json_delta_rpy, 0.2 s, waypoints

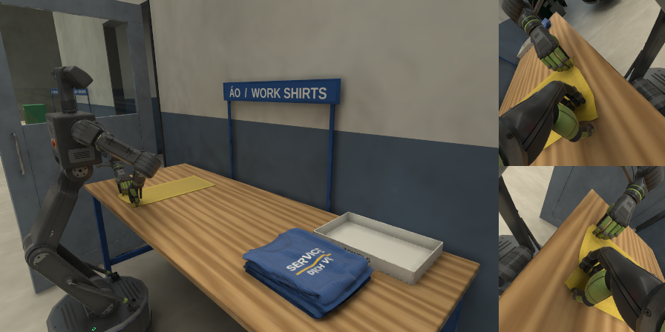R 234 -95 17, 1 0 -100, 0 100 0, 44, tips 16 19 124, 20 79 124, 4 76 125, -12 71 121, -28 73 109. L 236 119 17, 0 0 -100, -3 100 0, 47, tips 15 -14 124, 21 -75 126, 4 -77 125, -13 -72 122, -28 -75 109. Base. Camera -241 -1667 619, 61 75 -26, 77 -64 -3

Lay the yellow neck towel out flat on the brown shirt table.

{"right": {"position": {"x": 0.5, "y": -2.3, "z": -0.8}, "rotation": {"roll": 0.8, "pitch": -0.4, "yaw": -0.2}, "grip": 0.01, "thumb": {"thumb_x": 3.0, "thumb_y": 35.0, "thumb_z": -10.0}, "index": {"index_x": 0.0, "index_y": -19.0, "index_z": -2.0}, "middle": {"middle_x": 0.0, "middle_y": -10.0, "middle_z": -2.0}, "ring": {"ring_x": -0.1, "ring_y": -0.6, "ring_z": -0.2}, "little": {"little_x": 0.0, "little_y": -0.7, "little_z": 0.1}}, "left": {"position": {"x": -0.3, "y": 2.9, "z": -2.8}, "rotation": {"roll": -0.3, "pitch": -0.3, "yaw": -0.2}, "grip": 0.31, "thumb": {"thumb_x": 0.0, "thumb_y": -6.0, "thumb_z": 1.0}, "index": {"index_x": -0.1, "index_y": 3.6, "index_z": -0.4}, "middle": {"middle_x": 0.0, "middle_y": 4.0, "middle_z": 0.0}, "ring": {"ring_x": 0.0, "ring_y": -1.0, "ring_z": 0.0}, "little": {"little_x": 0.0, "little_y": 0.0, "little_z": 1.0}}, "base": {"forward": 0.0, "left": 0.4, "turn_left": 0.0}}
